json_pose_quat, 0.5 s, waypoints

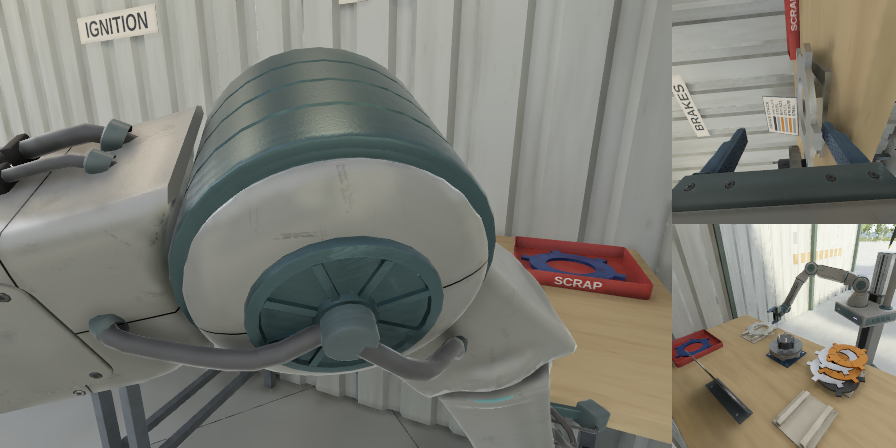R 759 -44 65, 76 65 0, 0 0 -100, 92. Base. Camera 287 -326 370, 56 79 -27, 81 -58 -2
{"arm": {"position": [0.759, -0.044, 0.065], "rotation": [0.643, -0.641, 0.297, -0.297], "gripper": 0.092}, "base": [0.000, 0.000, 0.000]}

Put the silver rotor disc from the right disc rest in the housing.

{"arm": {"position": [0.779, -0.025, 0.064], "rotation": [0.635, -0.635, 0.313, -0.309]}, "base": [0.000, 0.000, 0.001]}
